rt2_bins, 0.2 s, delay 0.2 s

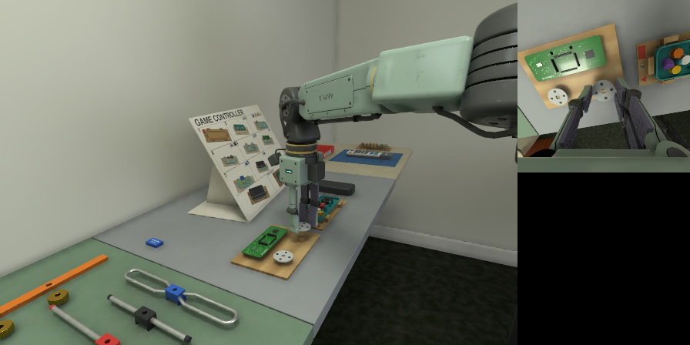R 656 -44 53, 0 0 -100, -60 -80 0, 37. Base. Camera 657 561 342, 14 -95 -28, -99 -13 -4

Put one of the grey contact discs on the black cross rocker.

0 118 98 131 128 128 190 188 128 128 128
